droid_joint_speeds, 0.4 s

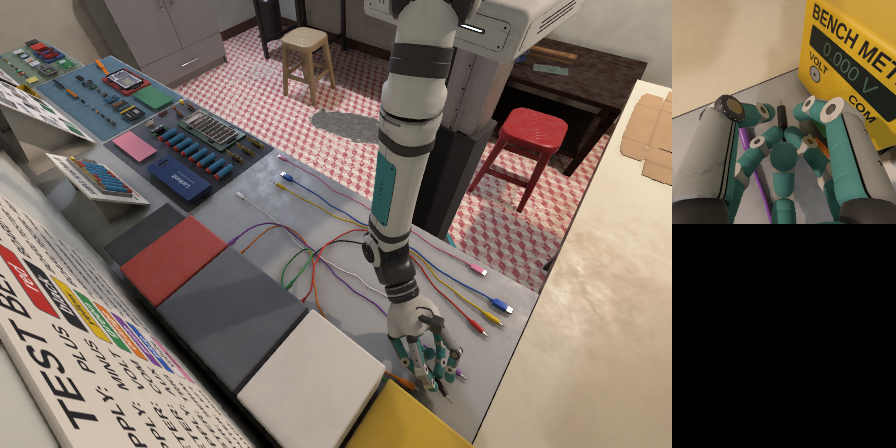R joints -30 86 88 -42 -52 150, 516 417 36, 30 78 -55, 38 -62 -68, 23, tips 0 -29 146, 28 -9 147, 5 6 146, 12 -17 93, -8 -3 146. Torso joints 940. Base. Camera 717 393 669, -40 -44 -80, -72 70 -3

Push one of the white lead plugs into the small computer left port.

[0.00, 0.00, 0.00, 0.00, 0.00, 0.00, 0.87, 0.000, 0.000, 0.000, 0.000, 0.000, 0.000, 0.000, 0.000, 0.000, 0.000, 0.000, 0.000, 0.000, 0.000, 0.000, 0.000, 0.000, 0.000, 0.000]
